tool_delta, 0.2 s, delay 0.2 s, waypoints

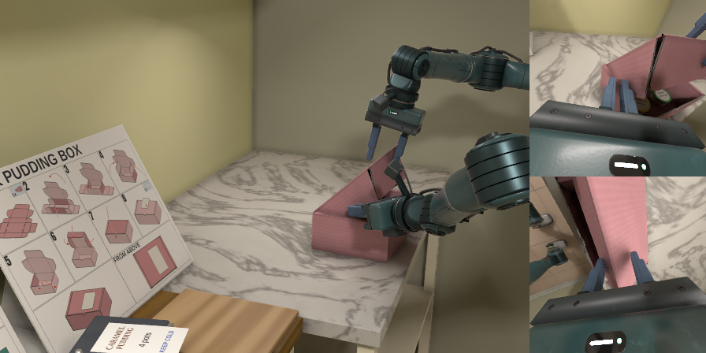R 256 374 1387, -19 98 9, -89 -21 41, 45. L 188 444 1253, -56 26 79, 82 -1 58, 9. Base. Camera 549, 0 29 96, 100 -1 0

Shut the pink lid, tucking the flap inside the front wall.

R500502502499500500499 L485502519494498501491 B499500500
